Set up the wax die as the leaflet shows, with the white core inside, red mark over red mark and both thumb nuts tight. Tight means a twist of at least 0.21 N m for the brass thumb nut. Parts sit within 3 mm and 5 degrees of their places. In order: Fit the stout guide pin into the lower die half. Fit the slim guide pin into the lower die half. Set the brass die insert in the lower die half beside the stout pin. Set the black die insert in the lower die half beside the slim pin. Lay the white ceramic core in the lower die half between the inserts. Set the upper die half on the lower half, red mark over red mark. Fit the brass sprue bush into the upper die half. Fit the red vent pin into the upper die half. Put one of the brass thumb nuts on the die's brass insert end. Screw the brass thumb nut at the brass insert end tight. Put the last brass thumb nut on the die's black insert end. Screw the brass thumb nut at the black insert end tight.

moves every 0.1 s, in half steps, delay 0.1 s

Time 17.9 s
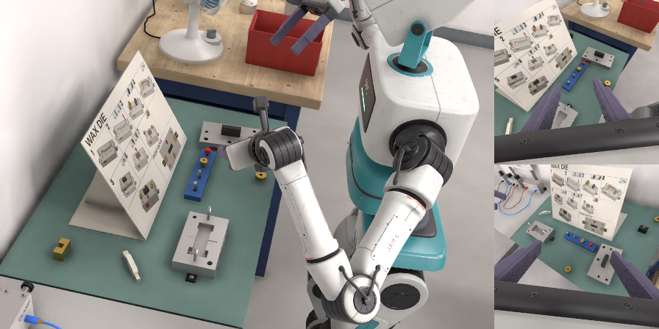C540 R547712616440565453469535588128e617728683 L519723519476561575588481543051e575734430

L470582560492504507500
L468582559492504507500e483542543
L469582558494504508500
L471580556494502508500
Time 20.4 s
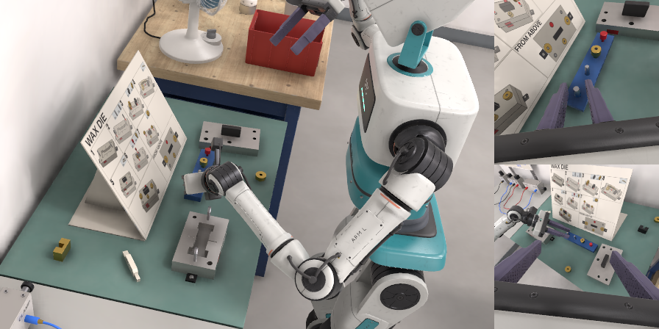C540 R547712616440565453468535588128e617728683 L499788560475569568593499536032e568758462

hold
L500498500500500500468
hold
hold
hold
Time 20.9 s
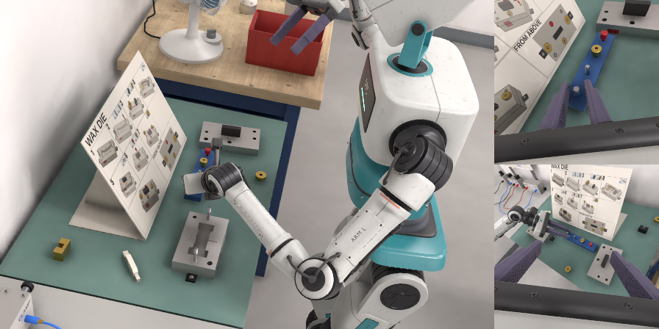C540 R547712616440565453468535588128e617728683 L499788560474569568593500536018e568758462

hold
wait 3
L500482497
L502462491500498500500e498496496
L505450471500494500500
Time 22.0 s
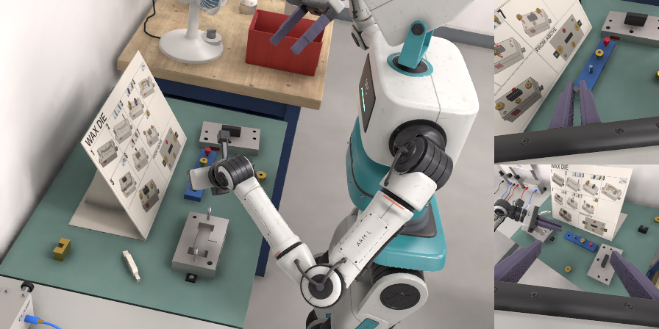C540 R547712615440565453468535588128e617728682 L501775549468569566590500544011e570755454

L516462406500480500500
L517482401500478497500
L517496398500476497500
L519506403500478500500e578470437
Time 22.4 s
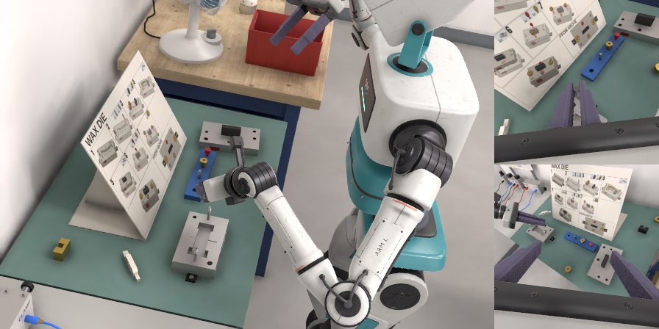C540 R547712616440565453468535588128e617728682 L504766529459569560582500557011e580749439

L517514408500480500500
L514520422500482500500
L511524435500486500500
L511530442498486499500
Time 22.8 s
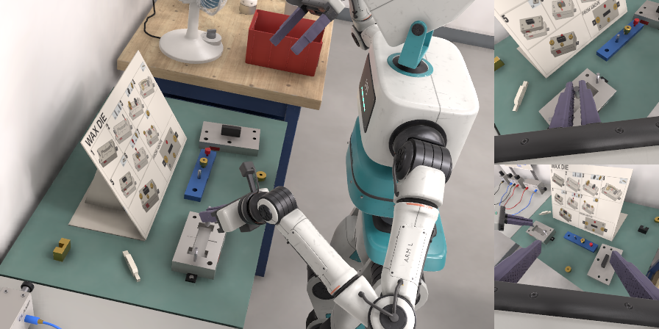C540 R547712615440565453468535588128e617728682 L508769509450568553573500569011e597742426

L511532442498486499500
L509530443500488500500
L509528451500490500500
L505524471
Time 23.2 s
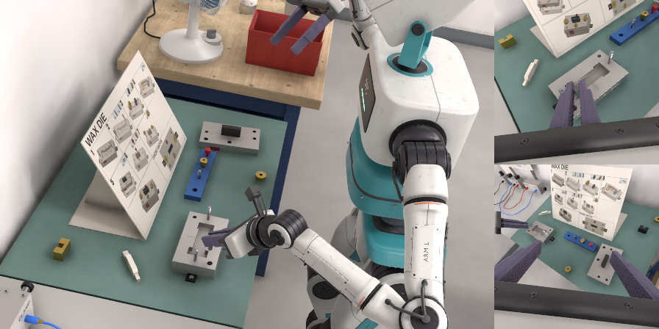C540 R547712616440565453468535588128e617728682 L511775497445569548566499575011e609736421

L500518490497496500500
L498510499
hold
hold
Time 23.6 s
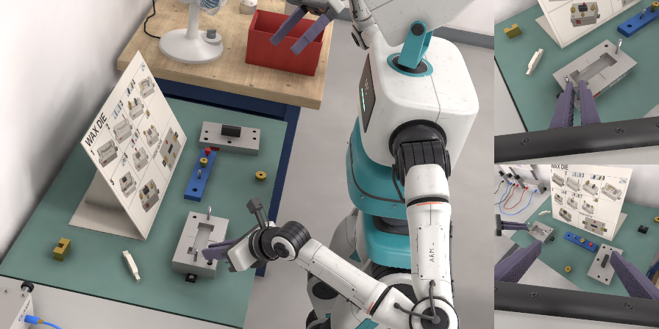C540 R547712616440565453468535588128e617728683 L511779493444569545563500578011e612736421

L502502501
L500506503
L500508503503502500500
L499506502
L500506500
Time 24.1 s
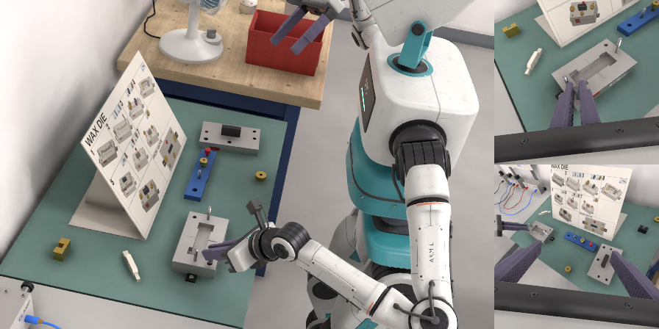C540 R547712616440565453468535588128e617728683 L511780493444569546563500577011e612737422

L500506500
L500506500
L500508500
L500510500
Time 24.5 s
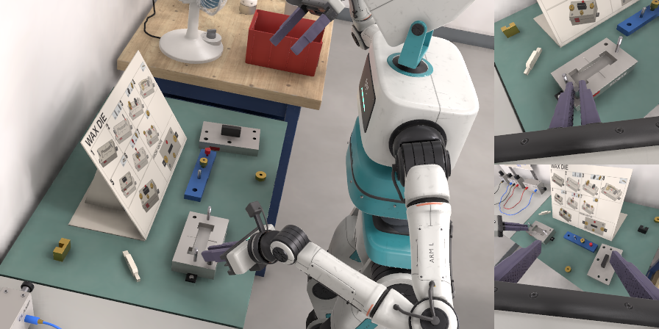C540 R547712616440565453468535588128e617728683 L511781493444568547564499577011e612737422

L500510500
L500510500
L500508500
L500506500
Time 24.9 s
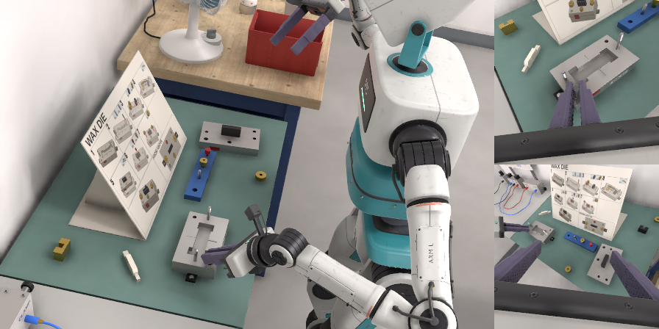C540 R547712616440565453468535588128e617728683 L511784493444569547564499577011e613738422

L500504500
hold
hold
L500502500500500500511
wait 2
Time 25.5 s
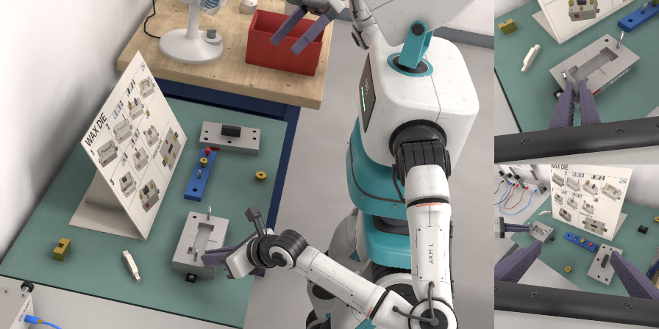C540 R547712616440565453468535588128e617728682 L511784493444568547564499577011e613738422

hold
L500500500
hold
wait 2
L503476500
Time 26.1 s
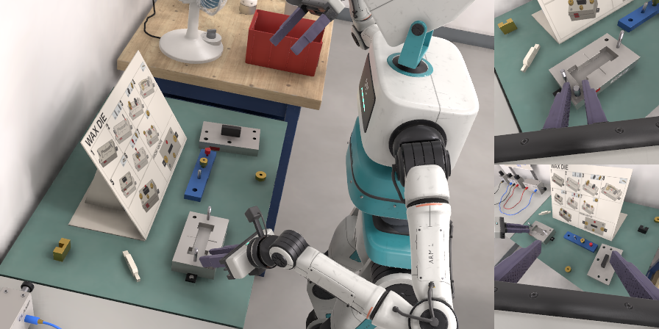C540 R547712616440565453468535588128e617728683 L511785493444568547564499577022e613738423

L503454502
L501442524500504500500
L497442549500506500507
L493450573500508500500
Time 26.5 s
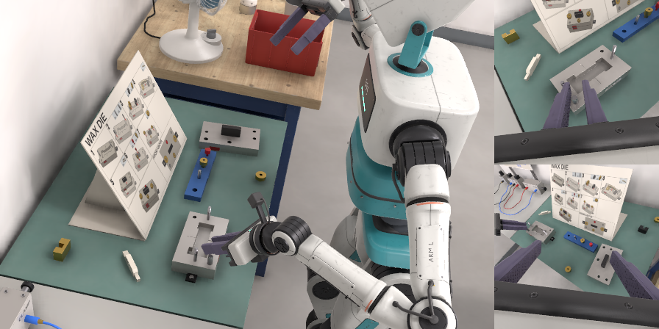C540 R547712615440565453468535588128e617728683 L511775497445568548565499576022e611736421

L490462589502508501500
L489478601503510502500
L490490605503512502500
L490496605502510501500
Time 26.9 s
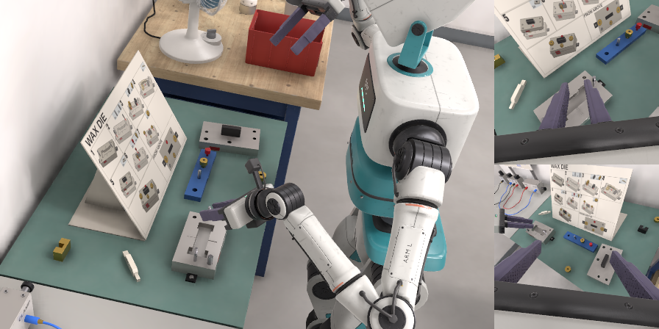C540 R547712616440565453469535588128e617728683 L509768517447567552570499571029e596745428

L490498605502510501500
L490498605503512502500
L490500602503512502500
L490504599502510501500
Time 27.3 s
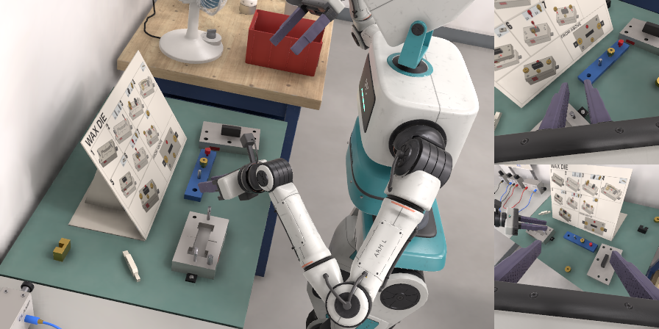C540 R547712616440565453469535588128e617728683 L507768540451566557576500565029e581755445

L491510595502508501500
L492522583503508502500
L494530569503508502500
L496536556502506501500
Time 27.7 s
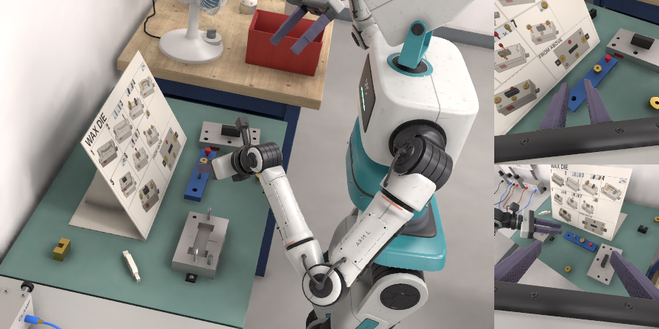C540 R547712616440565453469535588128e617728683 L505771559454565561580500560029e572760460

L495536545502504501500
L497522526
hold
hold
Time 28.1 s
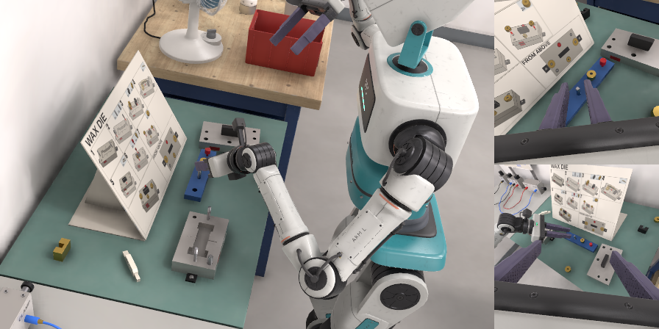C540 R547712616440565453469535588128e617728683 L504777567456564562581500558029e572763467

L501500498
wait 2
L494520508
L488540516
L488542518
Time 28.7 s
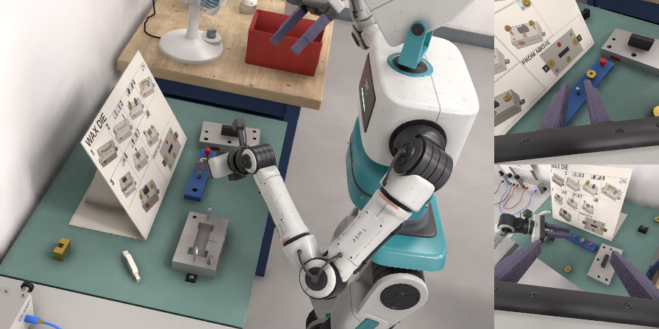C540 R547712616440565453468535588128e617728682 L504779568455564562581500558029e572763467

L489534517
L490528513
L493522509
L496512505
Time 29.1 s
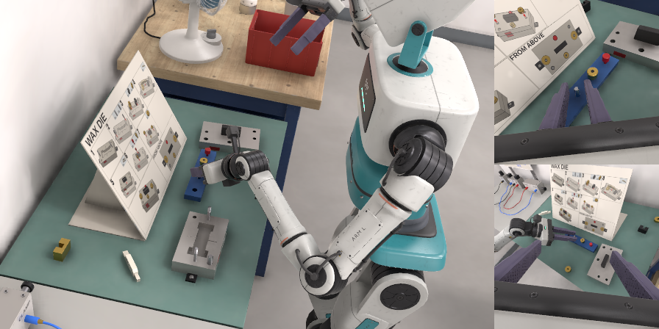C540 R547712616440565453468535588128e617728683 L501787571456564562581500558029e573765471

hold
L500500500
L500500500500500500471
hold
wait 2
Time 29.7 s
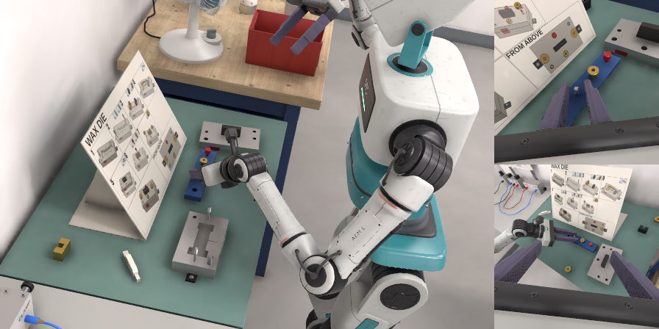C540 R547712616440565453468535588128e617728683 L501788572456564562581500558029e573765471

hold
hold
hold
hold
L501482498
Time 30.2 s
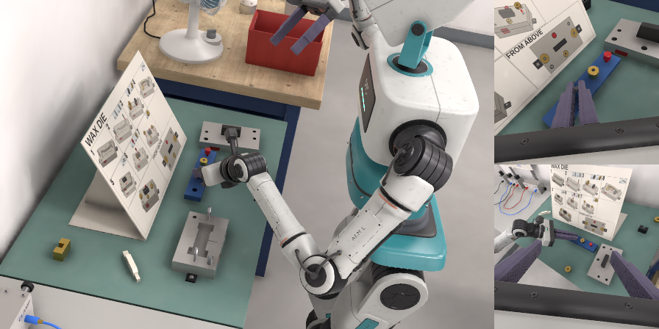C540 R547712616440565453468535588128e617728683 L501788572456564562581500558007e573765471

L501462493500502500500
L499452469498506499500
L499450443500510500500
L500454420500514500500
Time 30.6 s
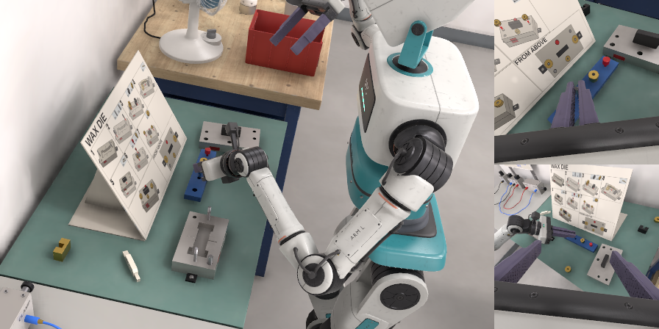C540 R547712616440565453468535588128e617728682 L501782569457565563582500557007e571763469

L500464408500518500500e507464421
L499480405500518500500
L501498406500518500500
L499508418501516498500
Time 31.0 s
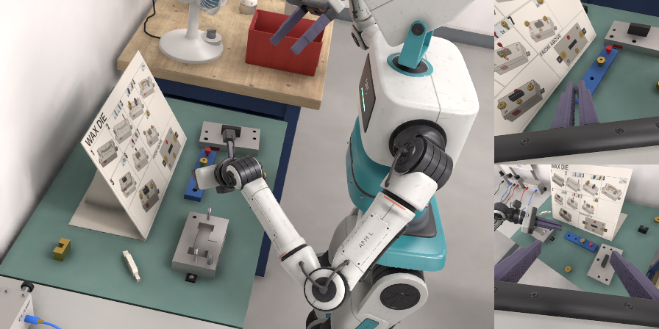C540 R547712616440565453468535588128e617728682 L501774550464564568588500547007e572755452

L499512430501512498500
L500516439500510500500
L498516448499510502500
L499516469
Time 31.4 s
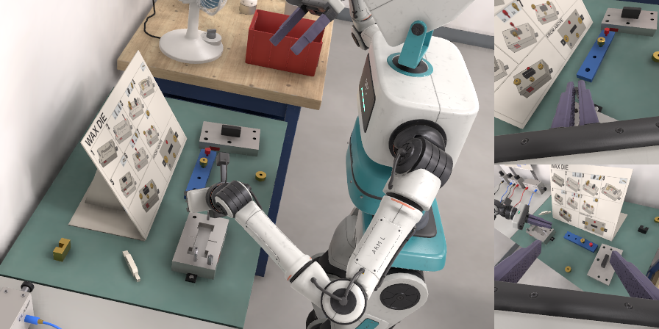C540 R547712616440565453468535588128e617728682 L501776534472564571593500537007e578750440

L500516490
L500512500
hold
hold
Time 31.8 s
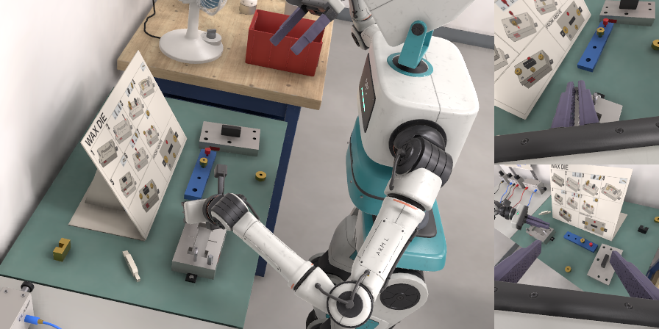C540 R547712616440565453468535588128e617728682 L501779530473564572594500535007e579749439

hold
L502502501
L502506501
L502510501501500498500
L500508500
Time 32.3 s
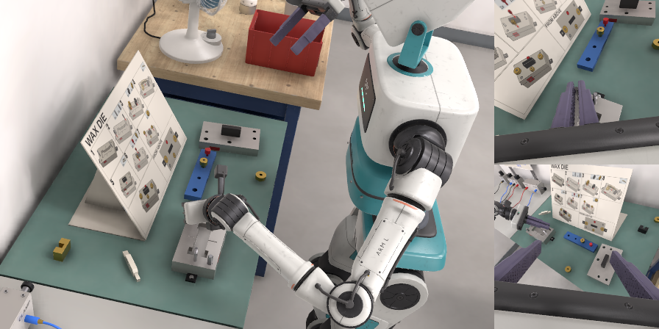C540 R547712616440565453468535588128e617728682 L501780530473564572594500535007e580749439

L500506500
L500504500
L500506500
L500508500
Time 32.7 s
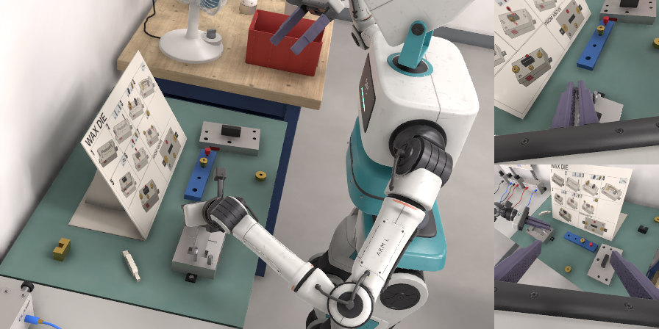C540 R547712616440565453468535588128e617728682 L501781530473564572594500535007e580750439

L500506500
L500508500
L500510500
L500512500
